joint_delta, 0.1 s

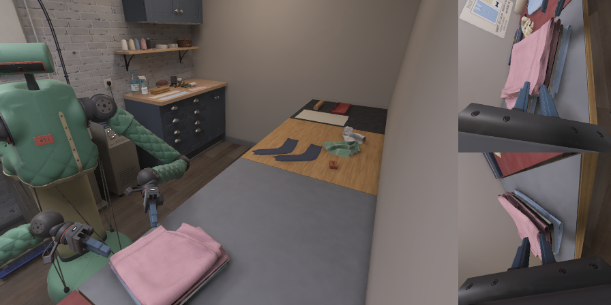R joints 25 37 -39 128 -163 55 -46, 729 -82 76, 81 45 -37, -42 0 -91, 20. L joints 24 38 -37 128 -162 54 -47, 729 97 76, 81 -45 -37, -41 0 -91, 20. Torso joints 622. Base. Camera 1391 -231 709, -59 67 -45, 75 66 0

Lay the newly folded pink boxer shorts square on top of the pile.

R505512506515524521505500 L505513506515524521506500 B500500500
